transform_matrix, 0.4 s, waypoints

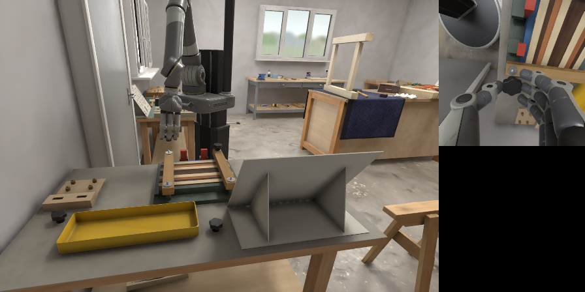R 395 211 1014, 12 -3 -99, 52 86 4, 34, tips 0 -29 176, 30 24 178, 0 28 179, -30 24 178. Base. Camera 957 1036 1353, -69 -62 -37, -68 73 3
matrix: -0.847 0.517 0.123 0.395 0.517 0.855 -0.031 0.211 -0.122 0.037 -0.992 1.014; gripper: 0.034; thumb: 0.000 -0.029 0.176; index: 0.030 0.024 0.178; middle: 0.000 0.028 0.179; ring: -0.030 0.024 0.178
base: 0.000 0.000 0.000

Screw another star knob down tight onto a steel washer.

matrix: -0.847 0.517 0.123 0.398 0.517 0.855 -0.031 0.213 -0.122 0.037 -0.992 0.987; gripper: 0.019; thumb: 0.000 -0.024 0.175; index: 0.030 0.023 0.178; middle: 0.000 0.022 0.177
base: 0.000 0.000 0.001
